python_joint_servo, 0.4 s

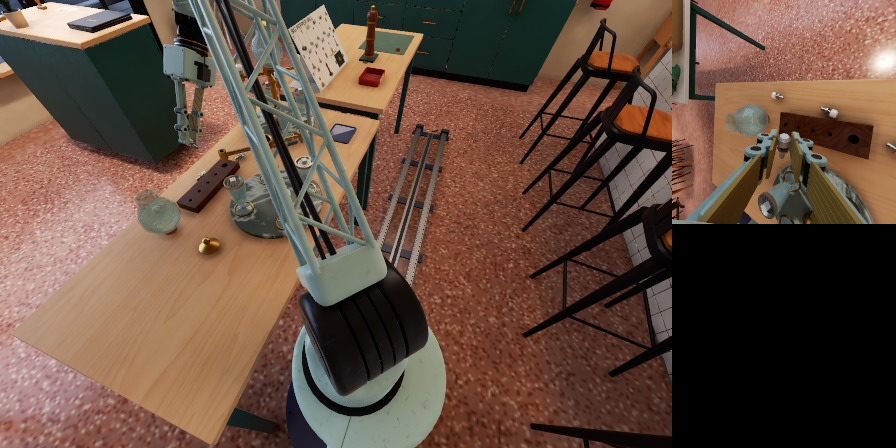R joints 40 49 77 26 79 -48, 739 -398 208, -1 56 -83, -3 -83 -56, 22. Torso joints 54. Base. Camera 8 140 727, 24 -58 -78, -93 -38 0
arm.servo_j([0.690, 0.852, 1.345, 0.448, 1.386, -0.843])
arm.gripper.move(0.022)
torso.move(0.054)
base.move(0.000, 0.000, 0.000)

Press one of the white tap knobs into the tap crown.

arm.servo_j([0.841, 0.793, 1.470, 0.683, 1.432, -1.359])
arm.gripper.move(0.010)
